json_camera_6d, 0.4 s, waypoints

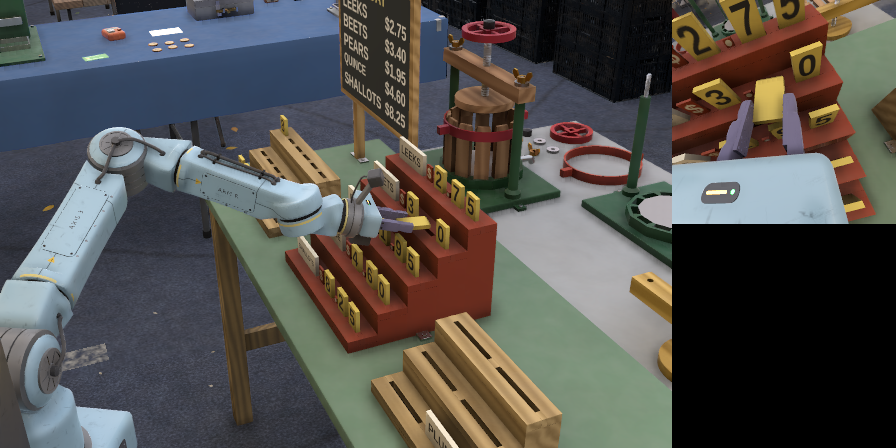R 122 3 1467, 95 14 27, 17 46 -87, 33. Base. Camera 893, -3 -88 -48
{"arm": {"position": [0.122, 0.003, 1.467], "rotation": [0.244, -0.875, -0.418, 0.175, 0.464, -0.868], "gripper": 0.033}, "base": [0.000, 0.000, 0.000]}

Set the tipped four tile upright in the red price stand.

{"arm": {"position": [0.092, 0.006, 1.420], "rotation": [0.444, -0.844, -0.302, 0.221, 0.430, -0.876], "gripper": 0.000}, "base": [0.000, 0.000, 0.001]}
